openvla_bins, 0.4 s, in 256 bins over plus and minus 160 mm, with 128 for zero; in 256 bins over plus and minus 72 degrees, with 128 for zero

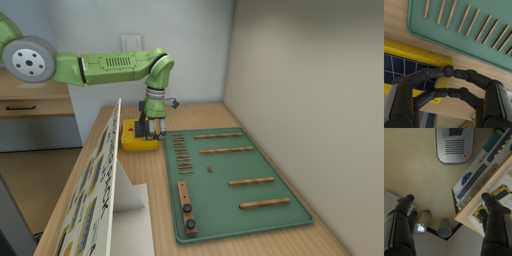R -457 112 124, -5 87 49, 68 -33 65, 126, tips 18 -74 147, 18 74 147, -18 74 147, -18 -74 147. L -145 34 722, -18 90 41, 50 44 -74, 15, tips 18 15 130, 18 -15 130, -18 -7 126, -18 7 126. Base. Camera 1237, 5 -87 -49

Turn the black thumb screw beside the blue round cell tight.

128 128 128 128 128 128 255 128 128 128 128 128 128 128 128 128 128 128 128 126 124 135 125 176 155 0 128 128 128 128 128 128 128 128 128 128 128 128 128 128 128
